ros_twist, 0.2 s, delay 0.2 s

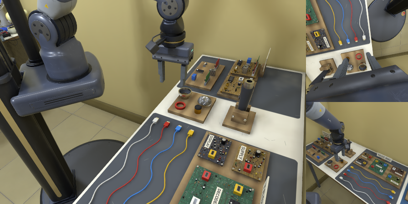R 367 -248 168, -1 0 -100, -69 73 1, 58. Base. Camera 131 -755 515, 25 75 -61, 93 -35 -6

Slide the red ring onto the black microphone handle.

twist: {linear: {x: 0.082, y: 0.052, z: -0.183}, angular: {x: -0.01, y: 0.02, z: 0.45}}
gripper: {position: 0.058}
cmd_vel: {linear: {x: 0.000, y: 0.000}, angular: {z: 0.00}}
